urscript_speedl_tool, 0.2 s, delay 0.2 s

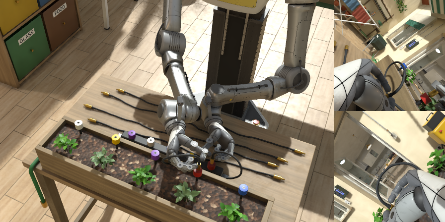R 102 914 663, 76 1 -65, -65 4 -76, 8, tips 17 33 122, 18 68 124, 7 47 80, -11 43 71. L 153 1014 757, -51 1 -86, -86 -4 51, 5, tips 17 -36 121, 19 -67 122, 7 -48 68, -11 -46 60. Base. Camera 1097, 1 72 69, 100 -1 0

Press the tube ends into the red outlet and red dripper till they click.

speedl(in_tool([0.000, 0.000, 0.000, 0.00, 0.00, 0.00]), a=5) # right
rq_move(237) # right
set_thumb([0.000, 0.000, 0.000]) # right
set_index([0.000, 0.000, 0.000]) # right
set_middle([0.000, 0.000, 0.000]) # right
set_ring([0.000, 0.000, 0.000]) # right
speedl(in_tool([0.000, 0.000, 0.000, 0.00, 0.00, 0.00]), a=5) # left
rq_move(238) # left
set_thumb([-0.001, 0.005, 0.001]) # left
set_index([0.000, 0.000, 0.000]) # left
set_middle([0.000, -0.002, 0.019]) # left
set_ring([0.000, 0.003, 0.016]) # left
set_base([0.000, 0.000, 0.00])
